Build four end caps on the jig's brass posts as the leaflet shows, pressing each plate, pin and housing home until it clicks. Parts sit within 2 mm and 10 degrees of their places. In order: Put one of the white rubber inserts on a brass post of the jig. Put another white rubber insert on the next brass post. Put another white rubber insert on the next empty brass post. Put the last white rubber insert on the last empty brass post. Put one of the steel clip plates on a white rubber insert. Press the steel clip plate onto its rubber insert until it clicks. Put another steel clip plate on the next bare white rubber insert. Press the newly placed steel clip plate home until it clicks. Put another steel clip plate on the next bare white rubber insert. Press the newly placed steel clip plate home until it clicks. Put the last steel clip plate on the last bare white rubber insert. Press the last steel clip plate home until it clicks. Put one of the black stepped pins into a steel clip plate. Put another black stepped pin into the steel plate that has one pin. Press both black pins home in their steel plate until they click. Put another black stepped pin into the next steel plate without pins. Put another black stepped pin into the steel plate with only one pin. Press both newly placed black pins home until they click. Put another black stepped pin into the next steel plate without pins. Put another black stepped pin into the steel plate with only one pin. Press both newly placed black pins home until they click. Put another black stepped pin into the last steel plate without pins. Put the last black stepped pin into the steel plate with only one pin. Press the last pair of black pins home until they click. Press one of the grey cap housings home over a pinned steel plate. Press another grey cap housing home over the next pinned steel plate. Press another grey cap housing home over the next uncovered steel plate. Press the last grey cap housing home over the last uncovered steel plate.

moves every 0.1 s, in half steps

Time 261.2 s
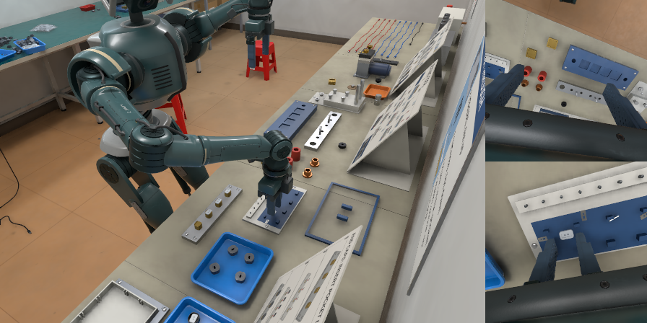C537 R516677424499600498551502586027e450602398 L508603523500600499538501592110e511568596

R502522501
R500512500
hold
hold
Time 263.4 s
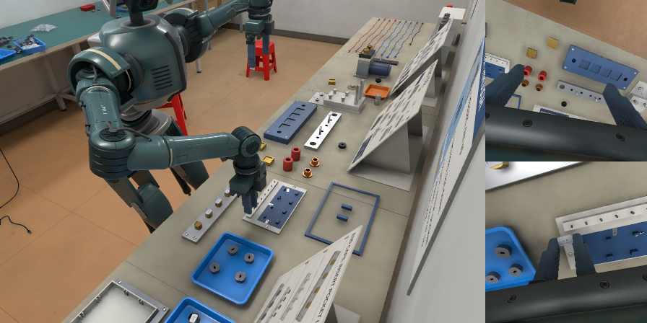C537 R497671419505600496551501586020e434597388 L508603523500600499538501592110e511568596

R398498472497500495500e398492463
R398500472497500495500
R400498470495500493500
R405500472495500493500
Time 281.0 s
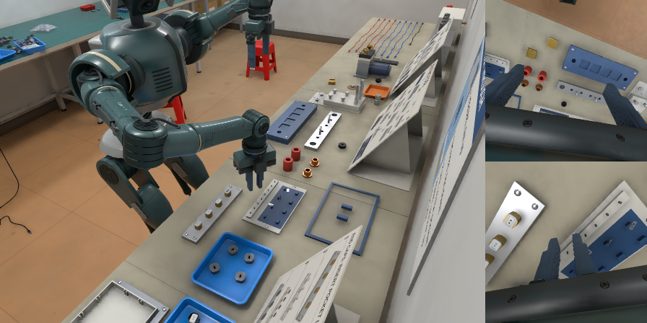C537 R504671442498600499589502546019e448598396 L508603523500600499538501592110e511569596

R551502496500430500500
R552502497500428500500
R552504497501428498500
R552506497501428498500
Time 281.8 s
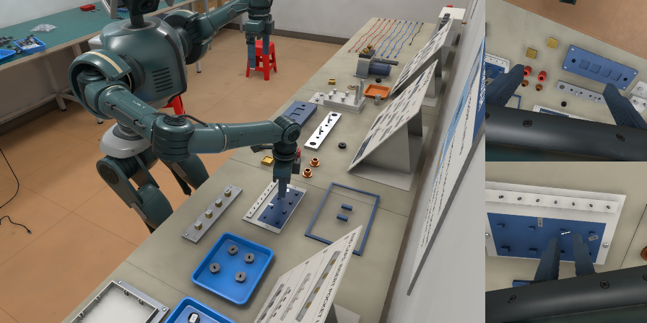C537 R524675440499600499518502598019e460602407 L508603523500600499538501592110e511569596

R503514500500494500500
R500506500
hold
hold
hold
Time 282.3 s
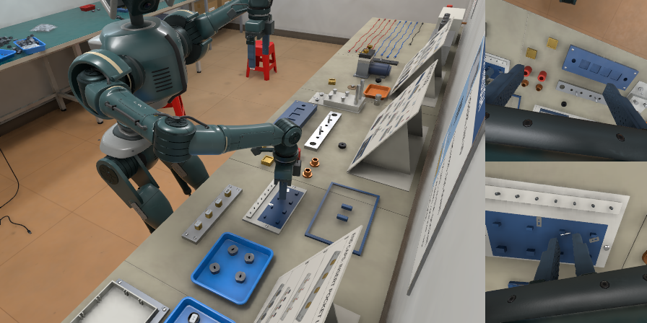C537 R524677440499600499517502598019e460603407 L508603523500600499538501592110e511569596

R500506500
R500512500498500499500
R500512500
R500510500
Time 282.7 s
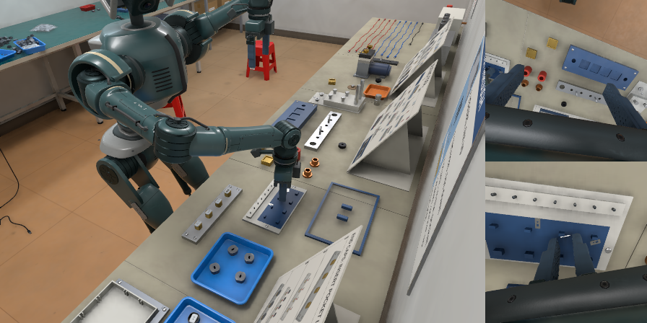C537 R524679440499600498517502598019e460604408 L508603523500600499538501592110e511569596

R500508500
R500506500
hold
hold
hold
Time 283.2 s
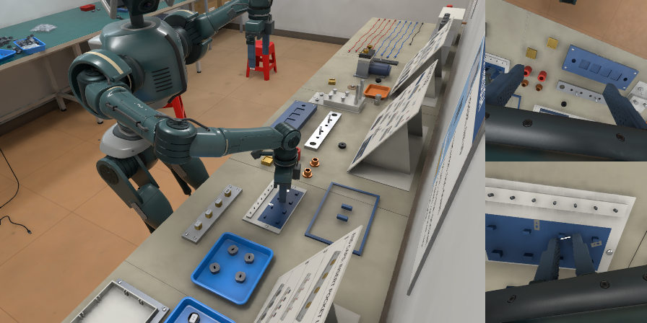C537 R524680440499600498517502598019e460604408 L508603523500600499538501592110e511569596

R500500500500498500497
R500500500500500500496
hold
R500500500500500500497
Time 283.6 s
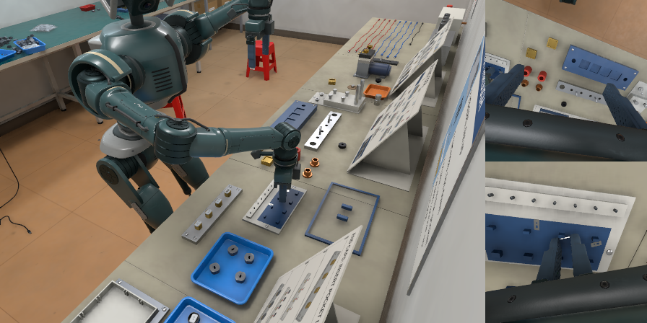C537 R524680440499600498517502598014e460604408 L508603523500600499538501592110e511569596

hold
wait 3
R500498500
R500494500
R501488498
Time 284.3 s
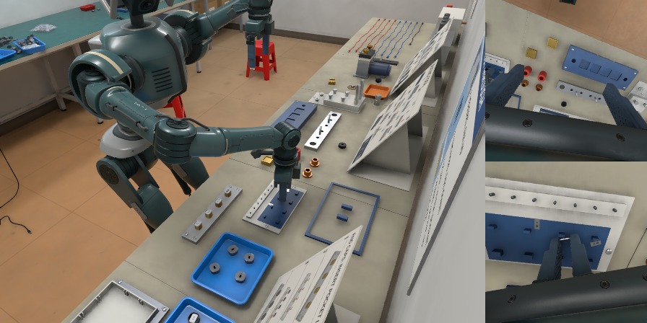C537 R524679440499600498517502599014e460604408 L508603523500600499538501592110e511569596

R500482497
R490478487498504490500
R481478473494512482500
R470486459491516474500
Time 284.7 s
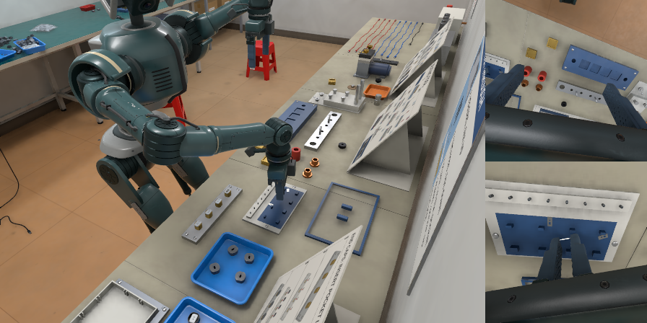C537 R521674436509599494523503597014e456601403 L508603523500600499538501592110e511569596

R463494451490518468500
R460498448489520467500
R461498446487522466500
R463500448489522464500
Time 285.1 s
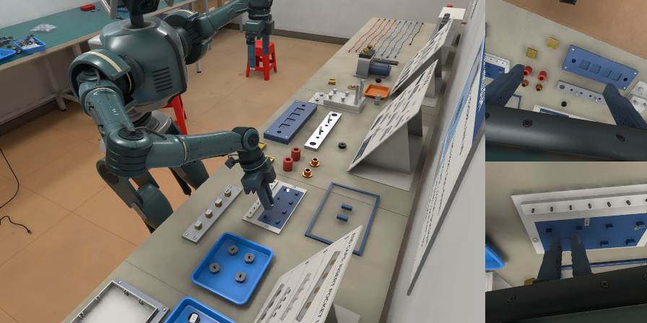C537 R512674424533593482539504592014e440599391 L508603523500600499538501592110e511569596

R463504451489520467500
R467510456490516471500
R474516465492514478500
R486514480496508489500
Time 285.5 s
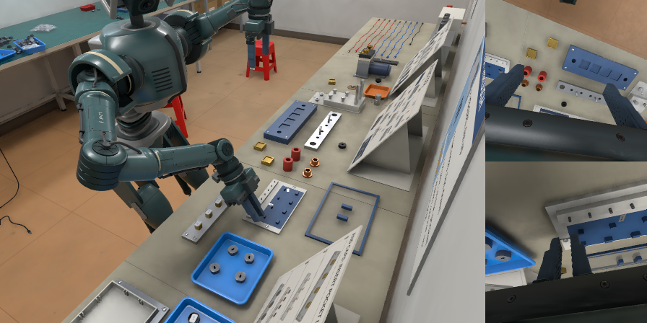C537 R506676416547583471550502587014e428603386 L508603523500600499538501592110e511569596

R497508495498502496500
hold
hold
hold
R501504498
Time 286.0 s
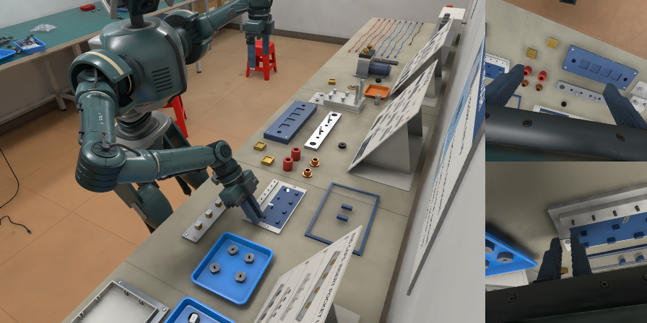C537 R506677415548583471550501587014e427604385 L508603523500600499538501592110e511569596

R501508498502502501500
R500510500
R502506501
hold
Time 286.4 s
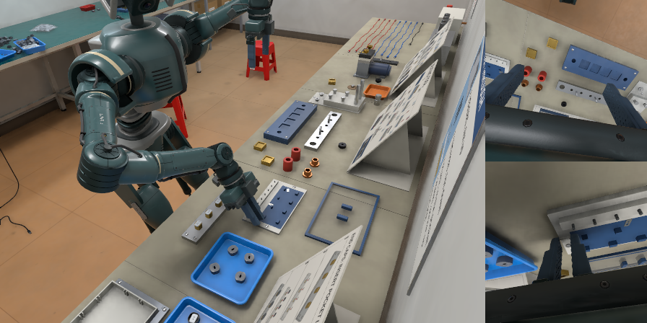C537 R506679415547583471551501586014e427604386 L508603523500600499538501592110e511569596

R500502500
hold
hold
hold
R500500500500500500505
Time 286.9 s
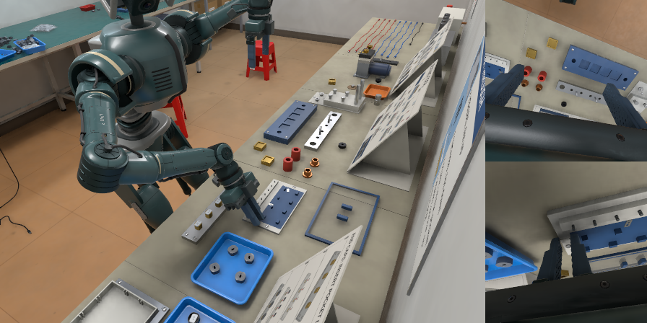C537 R506679415547583471551501586014e427605386 L508603523500600499538501592110e511569596

hold
hold
hold
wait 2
R500494500
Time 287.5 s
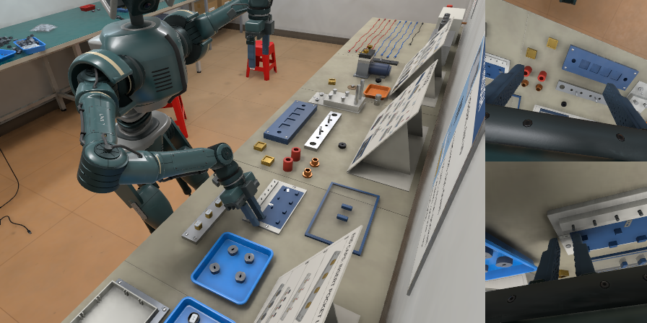C537 R506679415547583471551501586019e427605386 L508603523500600499538501592110e511569596

R500488500499500502503
R497488500504500511500
R496492502512500520500
R496496502515500526500
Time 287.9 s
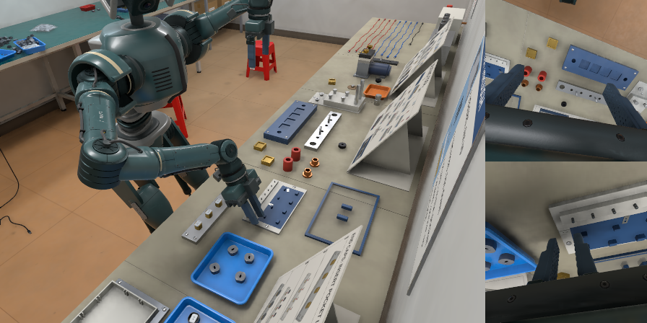C537 R505676415538589476551502586022e428602386 L508603523500600499538501592110e511569596

R496498502515500529500
R495500503515500529500
R495498503516500527500
R494500500516500527500
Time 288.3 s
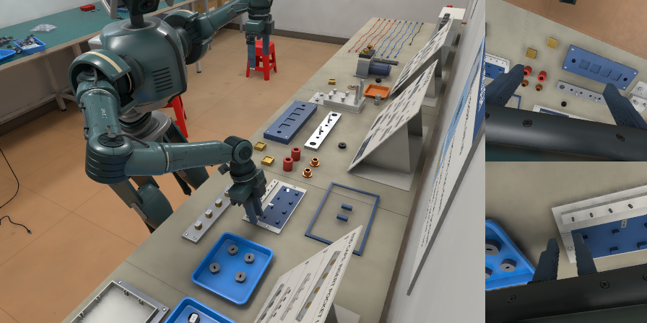C537 R504676416519597487550502586022e432600387 L508603523500600499538501592110e511569596

R496500502515500529500
R496500502514500527500e527494512
R496502502513500524500
R496504502508500515500
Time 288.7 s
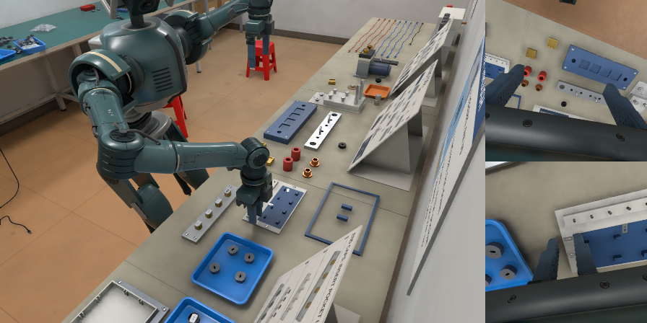C537 R503677416500600498550502587022e437599389 L508604523500600499538501592110e511569596

R499506502
R500504500
hold
hold
R500508500
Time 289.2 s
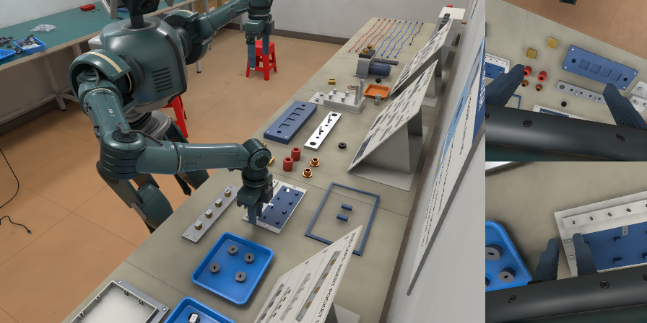C537 R503677417499600498550502587022e438600390 L508603523500600499538501592110e511569596

R500514500
R500514500
R500510500
R500506500
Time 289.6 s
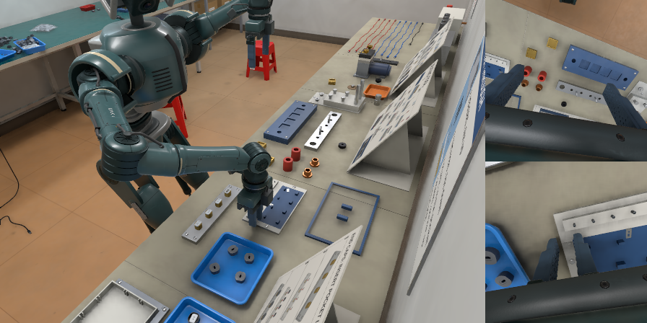C537 R503680416499600498550502587022e438601390 L508603523500600499538501592110e511569596

R500504500
hold
hold
R497502497500502500500
R495502493
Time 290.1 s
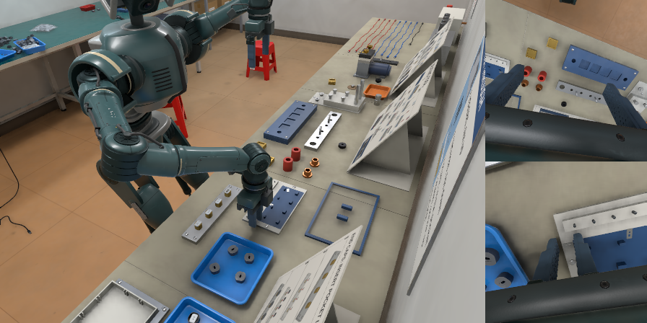C537 R503680416499600499550502586022e438601390 L508604523500600499538501592110e511569596

hold
hold
hold
hold
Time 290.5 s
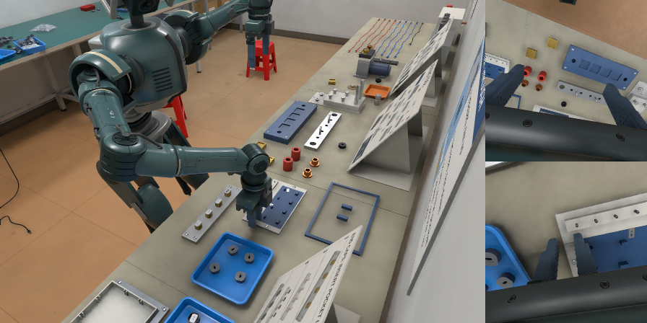C537 R502680416499600499551502586022e437601390 L508603523500600499538501592110e511569596

R498502496
R497502495
R497502495
R497502495
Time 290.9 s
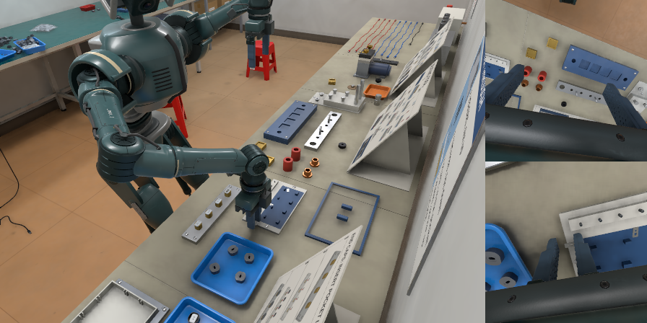C537 R502680415499600499551502586022e437601389 L508603523500600499538501592110e511569596

hold
hold
hold
hold
